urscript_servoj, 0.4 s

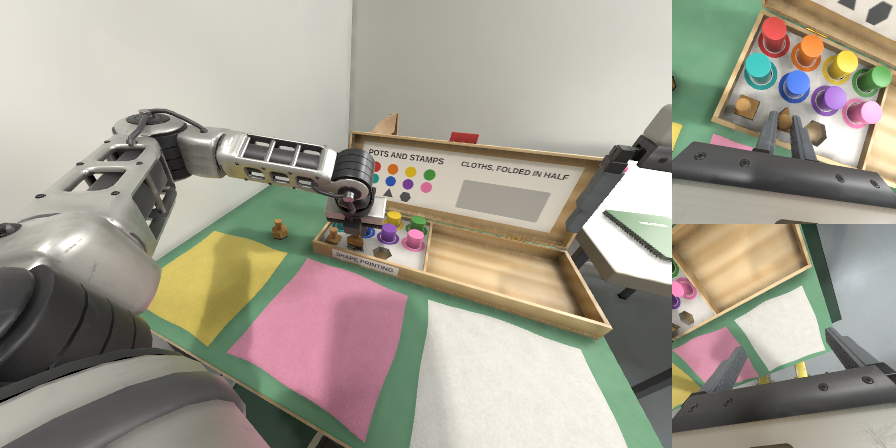R joints 124 27 -102 85 -61 97 -123, 452 -112 249, 0 0 -100, 0 -100 0, 110. L joints 101 56 -104 119 -117 81 88, 478 257 81, 46 19 -87, 38 -93 0, 19. Torso joints 232. Base. Head 36 36. Camera 111 51 401, 65 48 -59, 59 -81 0
servoj([2.1572, 0.4713, -1.7765, 1.4834, -1.0611, 1.6892, -2.1533]) # right
rq_move(0) # right
servoj([1.7658, 0.9837, -1.8149, 2.0768, -2.0420, 1.4129, 1.5383]) # left
rq_move(212) # left
set_torso([0.232])
set_base([0.000, 0.000, 0.0000])
set_head([0.6284, 0.6293])

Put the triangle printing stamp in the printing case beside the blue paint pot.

servoj([1.7518, 0.9801, -1.8197, 2.0718, -2.0568, 1.4035, 1.5440]) # left
rq_move(226) # left
set_base([0.000, 0.000, -0.0002])
set_head([0.6269, 0.6309])
